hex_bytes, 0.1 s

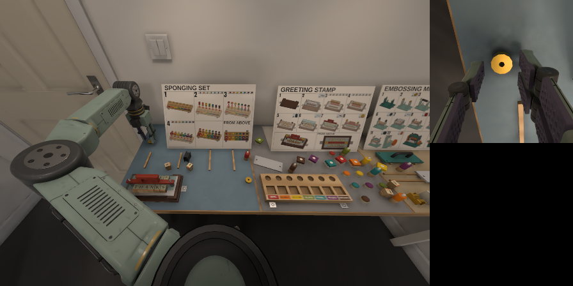R -334 497 523, 0 100 0, 99 0 -11, 38. Base. Head 0 46. Camera 539, 0 72 70, 100 0 0

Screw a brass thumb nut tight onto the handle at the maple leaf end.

80080183F800800800AE8800800800800800
